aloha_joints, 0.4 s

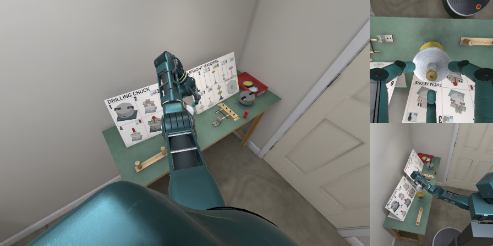R joints -57 63 47 -43 -108 -99, 452 441 275, 1 0 -100, -79 62 -1, 69, tips 0 -42 150, 37 22 150, -37 22 150. Torso joints 717. Base. Head 46 52. Camera 82 54 825, 42 44 -79, 72 -69 0
[-0.995, 1.101, 0.822, -0.749, -1.893, -1.736, 0.47, 0.000, -0.042, 0.150, 0.037, 0.022, 0.150, -0.037, 0.022, 0.150, 0.717, 0.000, 0.000, 0.000, 0.806, 0.913]

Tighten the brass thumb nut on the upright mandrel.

[-1.004, 0.942, 1.287, -0.762, -1.909, -2.071, 0.47, 0.000, -0.043, 0.151, 0.037, 0.021, 0.151, -0.037, 0.021, 0.151, 0.717, 0.000, 0.000, 0.000, 0.806, 0.913]
